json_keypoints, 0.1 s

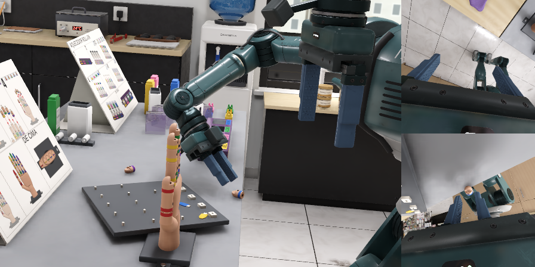R 332 -269 42, -51 50 -70, -71 -71 1, 27. L 379 340 332, 0 0 -100, 0 -100 0, 110. Base. Camera 684 1033 512, -20 -94 -27, -98 19 7
{"right": {"points": [393.0, -329.4, 126.0, 349.0, -252.6, 41.6, 315.7, -285.7, 41.9]}, "left": {"points": [379.2, 340.2, 452.0, 379.4, 275.2, 332.0, 379.3, 405.2, 331.9]}, "base": [0.0, 0.0, 0.000]}

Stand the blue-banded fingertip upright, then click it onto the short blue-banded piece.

{"right": {"points": [386.2, -323.6, 117.0, 342.1, -246.9, 32.6, 308.8, -280.0, 32.9]}, "left": {"points": [379.2, 340.2, 451.9, 379.4, 275.1, 331.9, 379.2, 405.1, 331.8]}}
